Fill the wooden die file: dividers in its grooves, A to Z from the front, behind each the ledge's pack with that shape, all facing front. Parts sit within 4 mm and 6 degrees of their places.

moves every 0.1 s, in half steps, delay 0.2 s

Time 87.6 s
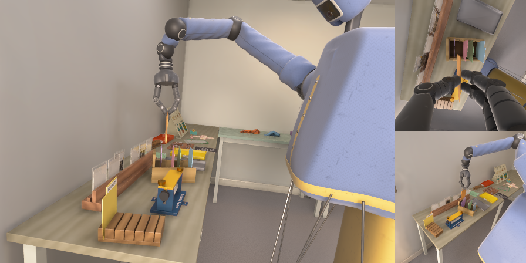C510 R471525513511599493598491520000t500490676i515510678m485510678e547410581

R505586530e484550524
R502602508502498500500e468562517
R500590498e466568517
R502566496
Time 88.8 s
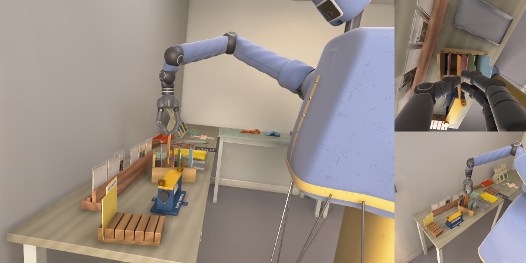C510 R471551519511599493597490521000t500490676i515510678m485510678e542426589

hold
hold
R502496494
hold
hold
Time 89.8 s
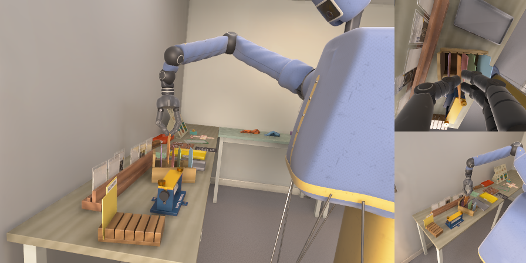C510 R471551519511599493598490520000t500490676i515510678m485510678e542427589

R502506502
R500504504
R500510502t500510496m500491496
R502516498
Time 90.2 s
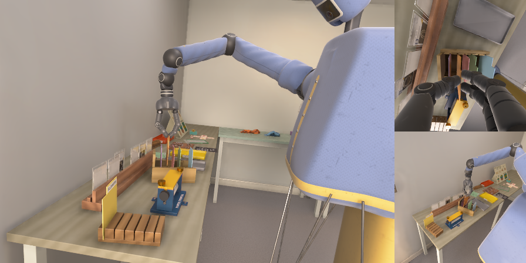C510 R470553519511599493598490519000t500490676i515510678m485510678e542428589

R502510496
hold
hold
hold
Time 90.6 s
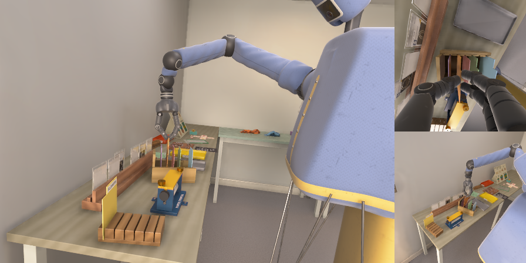C510 R470556520511599493598490519000t500490676i515510678m485510677e541430590

R502516490504500500500
R502534484510500500500
R502542480512500500500
R502538480510500502500
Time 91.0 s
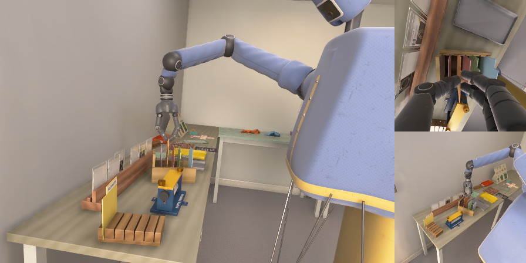C510 R470561518511599497598489518000t500490676i515510678m485510677e538431587

R506532488506500506500e488512494
R506520496500500510500
R502506500
R502500498500500504500
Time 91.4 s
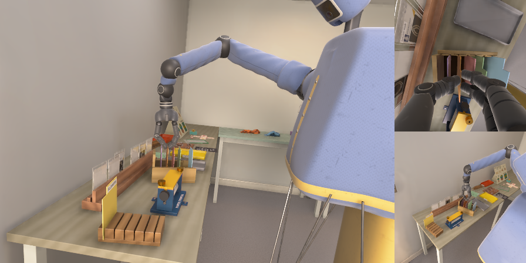C510 R471568517507600500598493518000t500490676i515510678m485510677e535433585

hold
hold
hold
hold
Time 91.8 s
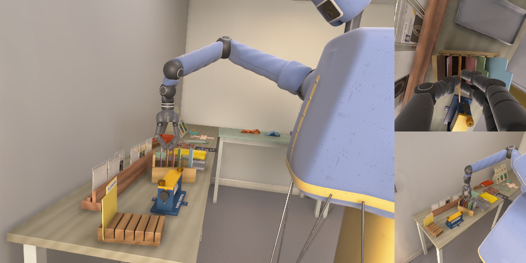C510 R471568516506600500598494518000t500490676i515510678m485510677e535434586

Rt500495500i500504500m500504500
Rt500496499
Rt500496499
Rt500495499i500504500m500504500
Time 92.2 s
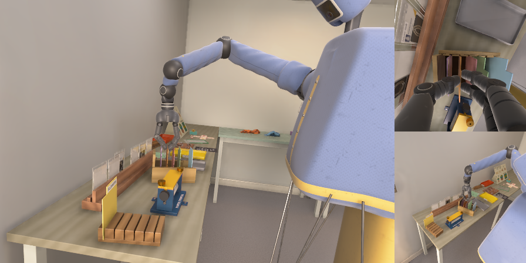C510 R471568516506600500598494518002t500488676i515512678m485512677e535434586

Rt500494501m500501500
Rt500494502i500504500
Rt500496503i500504501
Rt500500503i500503502
R500500498t500502502i500500501
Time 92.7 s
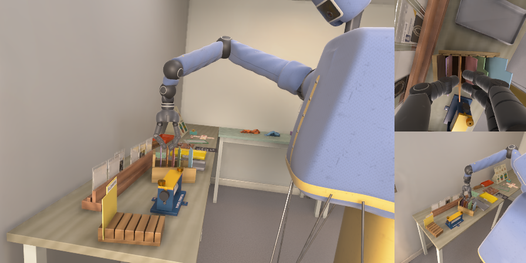C510 R471568516506600500598494518006t500486675i515514677m485514677e535433586

Rt500503502i500498501
Rt500501501
Rt500498500i500498500
Rt500496499
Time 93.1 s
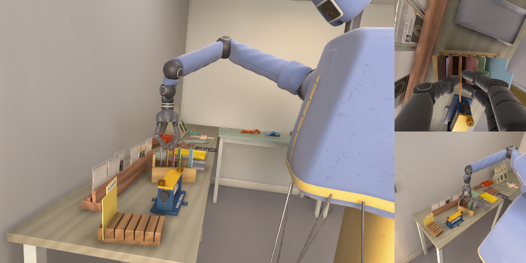C510 R470568516506600500598494518002t500489677i515513678m485514677e535434586

R502494498
R502492498t500496499i500501500m500500501
R502490496t500495500
R502490496
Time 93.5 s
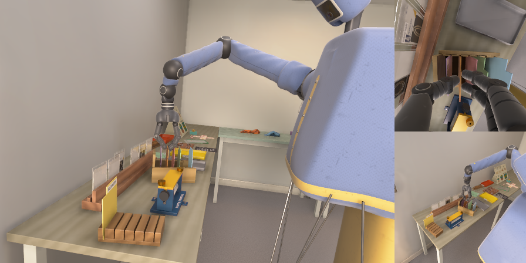C510 R471567517506600500598494518005t500486676i515512678m485514677e535433586

R500488498t500498501
R500490498t500502501m500500499
Rt500503501
Rt500502500i500501500
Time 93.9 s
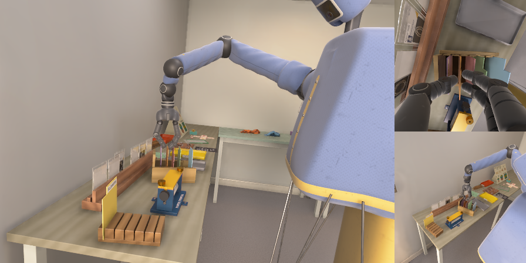C510 R470565516506600500598494518007t500484677i515513678m485514678e536432586

Rm500500501
R502496498t500499500
R502494498
R502478498t500499500
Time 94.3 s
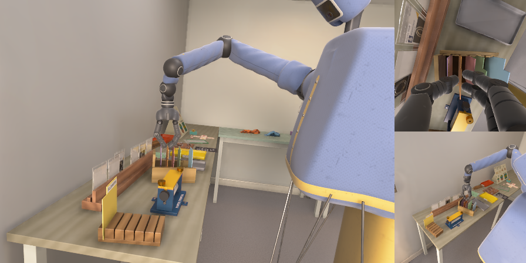C510 R470565516506600500598494518006t500485676i515514678m485514678e536432586

R502462494
R498452478
R493456456500502498500
R486472424500504498500e463486451
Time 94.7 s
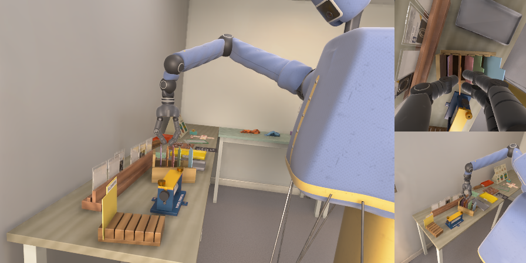C510 R470558514506600500598494518007t500485677i515514678m485514678e537429585

R480490396502504498500e443494431
R476498378502504498500e432504419
R475500370500506500500e432512413
R475498372500506500500e438510413
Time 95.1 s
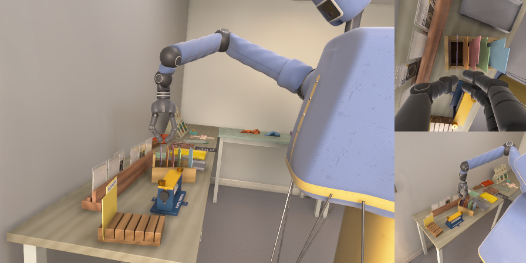C510 R466556495508600500599492515007t500484677i515514678m485514678e526427571

R477496370500506500500e440512407
R475496370500506500500e442516403
R475498370500506500500e448516401
R475500370500506500500e452516397
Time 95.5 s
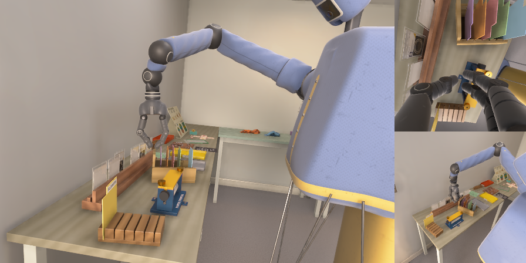C510 R460556468508600501599492510007t500484677i515514678m485514678e513429550

R475498368500506500500e456518393
R475498370500506500500e460520393
R475498370498506500500e466520391
R475498370498506500500
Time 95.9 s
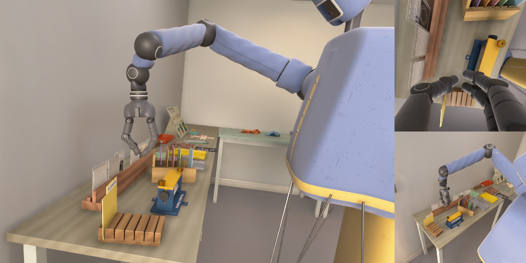C510 R455556440509600501599491506007t500484677i515514678m485514678e503431526

R475500372500506500500
R478500380500504500500
R480504396500504502500
R487518426
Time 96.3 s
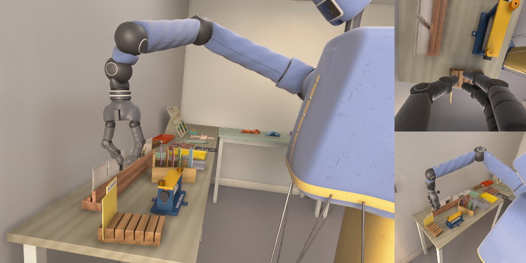C510 R449556413511599501599489502007t500484677i515514678m485514678e498436500

R495532458
R498524484498502500500
R500508494
hold
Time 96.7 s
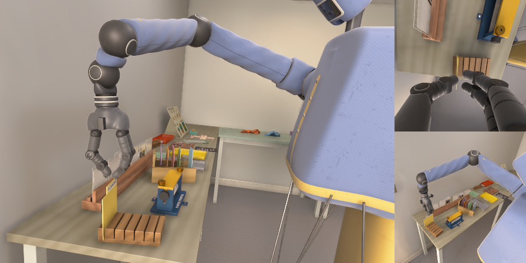C510 R447561402511599500599489500007t500484677i515514678m485514678e496441489

R504498500
hold
hold
hold
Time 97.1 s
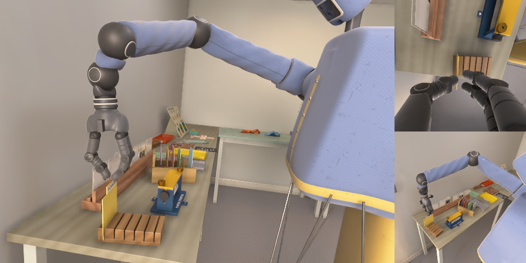C510 R447562402510599500599490500007t500484677i515514678m485514678e496441490

hold
R502498502
hold
R502498502
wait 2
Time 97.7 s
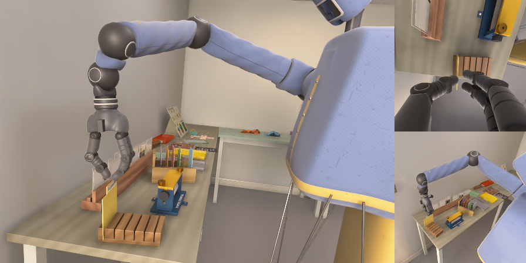C510 R447562402510599500599490500007t500484677i515514678m485514678e496441490

hold
R502508496
R502520494500498502500
R502522496
R502518500
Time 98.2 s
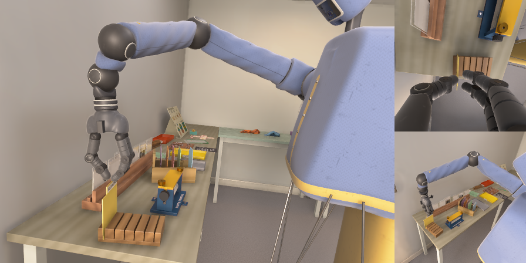C510 R447564402510600500600490500007t500484677i515514678m485514678e496443490

R502518500
R504516500
R502508500
R502502500
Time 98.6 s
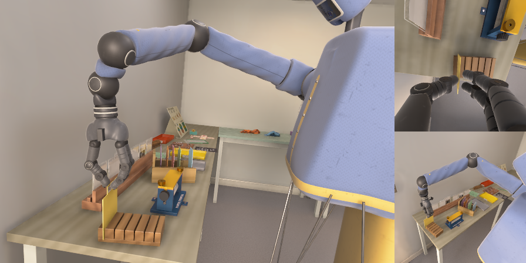C510 R447568402510600500600490501007t500484677i515514678m485514678e495446489

hold
hold
hold
hold
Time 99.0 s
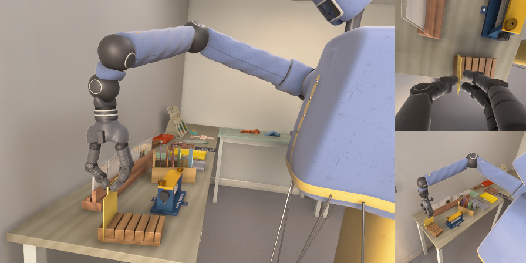C510 R447569402510600500600490501007t500484677i515514678m485514678e495446490

hold
hold
hold
hold
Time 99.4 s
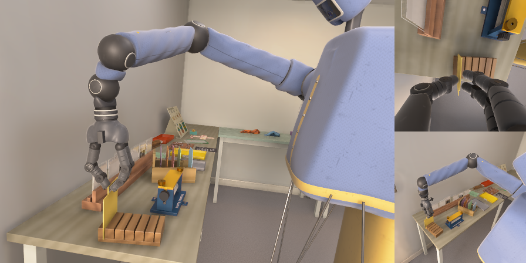C510 R447569402510600500600490501007t500484677i515514678m485514678e495446490

hold
hold
Rt500505500i500495500m500494500
hold
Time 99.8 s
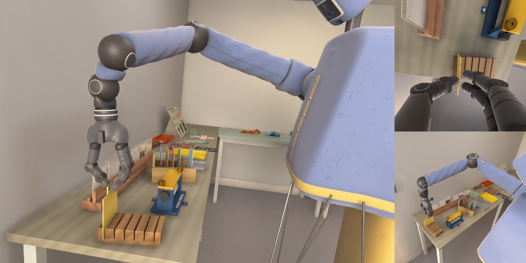C510 R447569402510600500600490501007t500484677i515514678m485514678e495446490

Rt500505500i500495500m500494500
Rt500501499i500499499m500498499
Rt500505498i500496498m500496498
Rt500509495i500493496m500493496
Rt500511495i500492497m500491496
Rt500511495i500492497
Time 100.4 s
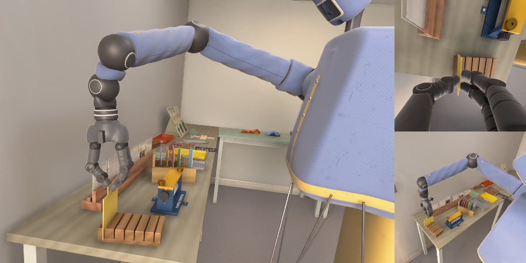C510 R447569402510600500600490501000t500489676i515509677m485509678e495446490

R502484500e502492492
R502460500e508474492
R502426498
R504396498
R502376500
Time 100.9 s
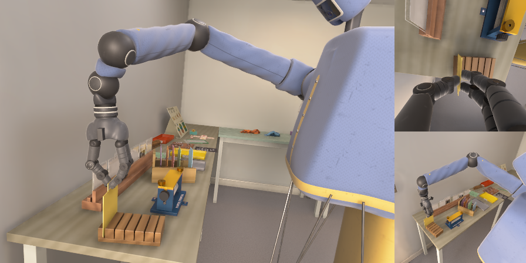C510 R447563402510600500600490501000t500489676i515509678m485509678e497440490

R502370500
R504380504e536420485
R508394514e544412489
R517420536500498498500e534432519
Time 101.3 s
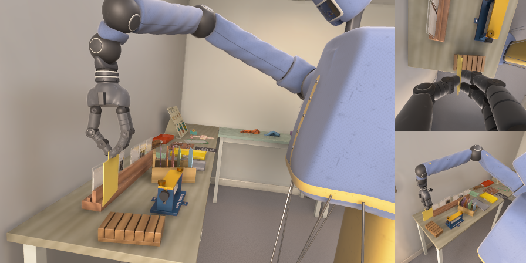C510 R447538402509600500600491501000t500489676i515509678m485509678e503424490

R527454565e519462564
R534480595498496498500e514478600
R542494613498494498500
R546496619498494500500
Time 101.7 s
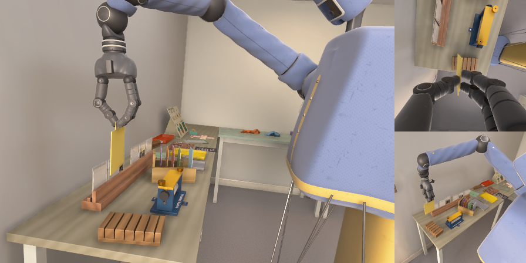C510 R452524415510600499600490502000t500489676i515509678m485509678e510412502

R548496619498494500500
R548496619498494498500e534492621
R546498617498494498500e540492615
R546498617498494498500e546496613
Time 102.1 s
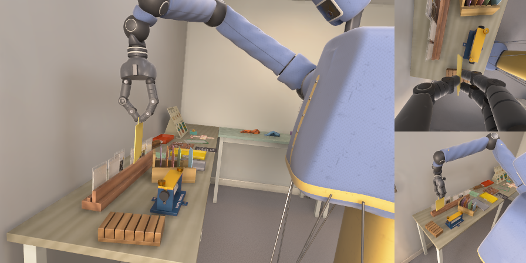C510 R461523441509600497599491507000t500489676i515509678m485509678e516409530

R546498617e550500609
R544498617500496498500e554500603
R544498619498494498500e560500603
R544496617498494498500e564502599
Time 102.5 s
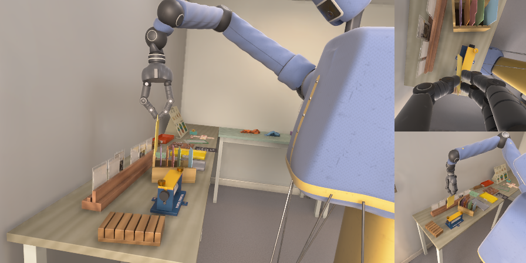C510 R470523464510599496599491510000t500489676i515509678m485509678e528408555

R546496617500494498500e568504595
R546498617500494498500e572508591
R546498617500494498500e576508587
R544498613500494498500e576510581
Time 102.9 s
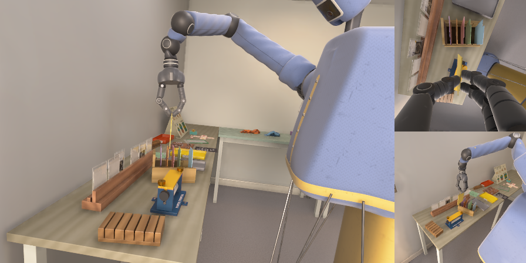C510 R481523493510599494598491516000t500489676i515509678m485509678e544409577

R542498607500494498500e573512573
R536512593500496498500e561520563
R527538569500498498500e537530549
R515568542e507542534
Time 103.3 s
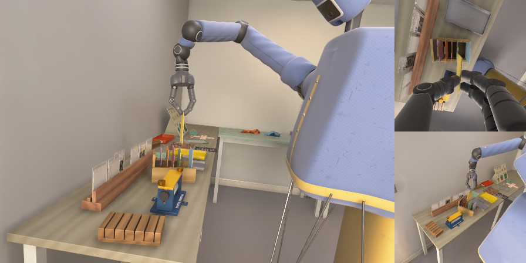C510 R489524514511599493598491519000t500489676i515509678m485509678e560412593

R506594518502498500500e480552522
R502600502e468556515
R502580496e472560517
R504552496e482550516
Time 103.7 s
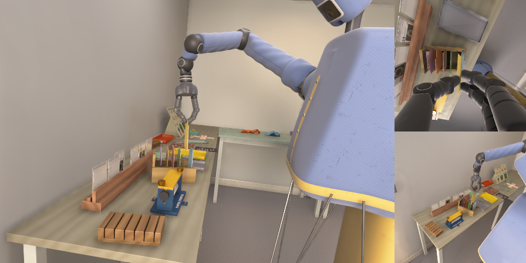C510 R492540523512599493597490521000t500489676i515509678m485509678e558422598

R504524498
R502504498
hold
hold
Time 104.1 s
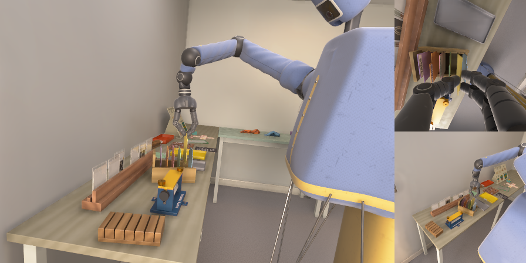C510 R492551523512599493597490521000t500489676i515509678m485509678e555428600

hold
hold
hold
hold
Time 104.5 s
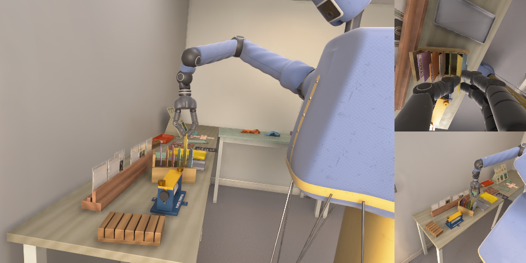C510 R492551523512599493597490521000t500489676i515509678m485509678e555428600

hold
R502496496
R502496494
hold
hold
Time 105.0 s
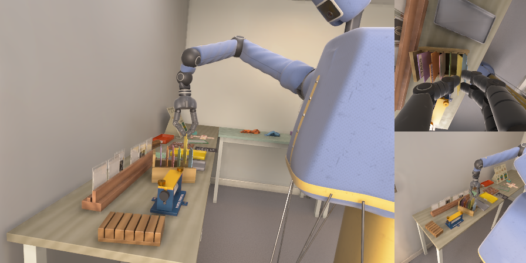C510 R492550522512599493597490521000t500489676i515509678m485509678e555428600

hold
R502504498
R502510498
R502512498
R502510500
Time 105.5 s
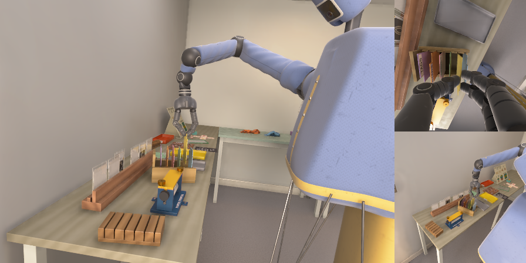C510 R492552522512599493597490521000t500489676i515509678m485509678e555428600

R502508502
R500506504
R500510502
R502514498
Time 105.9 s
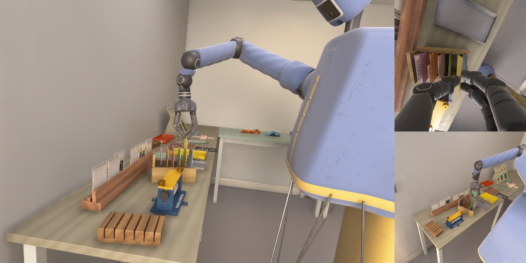C510 R492554523512599493597490521000t500489676i515509678m485509678e555430601

R502510496
hold
hold
hold
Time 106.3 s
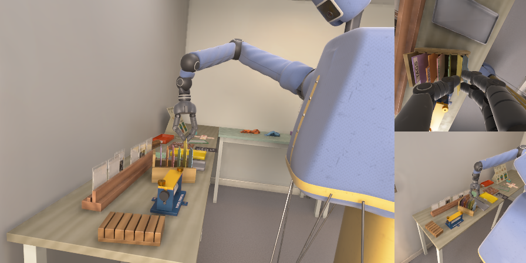C510 R492557523512599493597490521000t500489676i515509678m485509678e554432601

R504516490504500502500
R506534482510500504500
R506542480512500504500e461508475
R506538480510500504500
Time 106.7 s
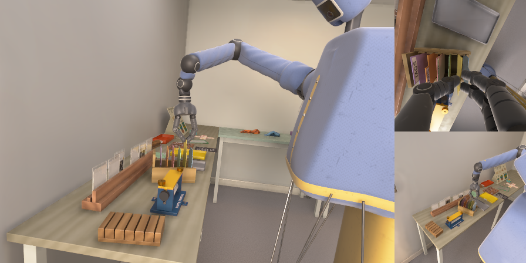C510 R492561522510599497597490520000t500489676i515509678m485509678e550433599

R506530488506500506500
R506520494502500506500
R504508500
R502502498500500502500
